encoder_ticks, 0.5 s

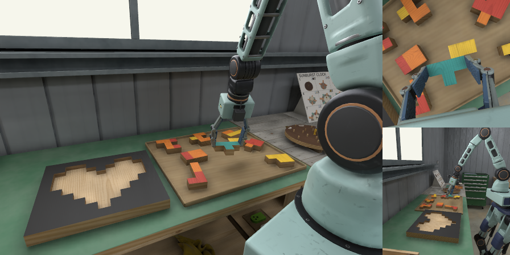R joints 19 23 -6 127 -2 12 10, 441 -202 102, 25 -17 -95, -54 -84 0, 88. Torso joints 413. Camera -15 362 438, 70 -60 -37, -64 -77 3
2269,2310,1982,3498,2029,2187,2160,88,413

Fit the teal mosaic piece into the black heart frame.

1967,2253,1888,3527,1972,2237,2369,79,413
